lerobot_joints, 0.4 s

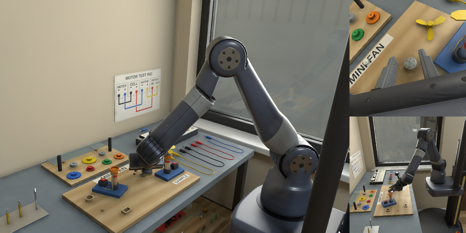R joints -40 44 97 112 -52 129, 513 167 48, 58 -46 -67, -62 -78 0, 41. Torso joints 463. Base. Camera -148 860 586, 57 -75 -33, -78 -62 6
{"j1.pos": -39.8, "j2.pos": 44.4, "j3.pos": 96.9, "j4.pos": 112.4, "j5.pos": -51.7, "j6.pos": 129.2, "grip.pos": 37, "t1.pos": 463.4, "forward.pos": 0.0, "left.pos": 0.0, "turn_left.pos": 0.0}

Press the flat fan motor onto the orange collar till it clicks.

{"j1.pos": -39.7, "j2.pos": 45.8, "j3.pos": 96.8, "j4.pos": 111.3, "j5.pos": -51.1, "j6.pos": 130.9, "grip.pos": 37, "t1.pos": 463.5, "forward.pos": -0.1, "left.pos": 0.2, "turn_left.pos": 0.0}
